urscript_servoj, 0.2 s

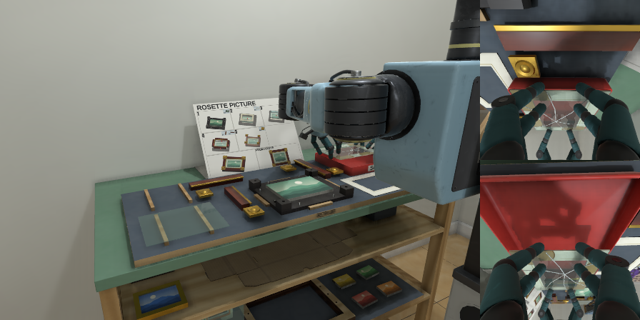R joints 98 53 -112 68 -55 74 7, 556 -315 90, 0 41 -91, -100 1 0, 44, tips 19 -30 131, 19 30 131, -19 30 131, -19 -30 131. L joints 86 -8 -93 41 106 -68 -135, 558 -133 89, -1 -40 -92, 100 0 -1, 44, tips 19 30 131, 19 -30 131, -19 -30 131, -19 30 131. Torso joints 688. Base. Camera -310 612 416, 87 -38 -31, -41 -91 -2
servoj([1.7147, 0.9276, -1.9523, 1.1793, -0.9633, 1.2867, 0.1190]) # right
rq_move(155) # right
set_thumb([0.019, -0.030, 0.131]) # right
set_index([0.019, 0.030, 0.131]) # right
set_middle([-0.019, 0.030, 0.131]) # right
set_ring([-0.019, -0.030, 0.131]) # right
servoj([1.5066, -0.1461, -1.6291, 0.7124, 1.8567, -1.1845, -2.3526]) # left
rq_move(154) # left
set_thumb([0.019, 0.030, 0.131]) # left
set_index([0.019, -0.030, 0.131]) # left
set_middle([-0.019, -0.030, 0.131]) # left
set_ring([-0.019, 0.030, 0.131]) # left
set_torso([0.688])
set_base([0.000, 0.000, 0.0000])

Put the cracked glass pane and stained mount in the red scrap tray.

servoj([1.7134, 0.9258, -1.9497, 1.1853, -0.9570, 1.2839, 0.1216]) # right
rq_move(150) # right
set_thumb([0.018, -0.031, 0.131]) # right
set_index([0.019, 0.032, 0.132]) # right
servoj([1.5051, -0.1506, -1.6266, 0.7123, 1.8589, -1.1769, -2.3500]) # left
rq_move(151) # left
set_thumb([0.017, 0.030, 0.131]) # left
set_ring([-0.019, 0.030, 0.132]) # left
set_base([0.000, -0.010, 0.0000])
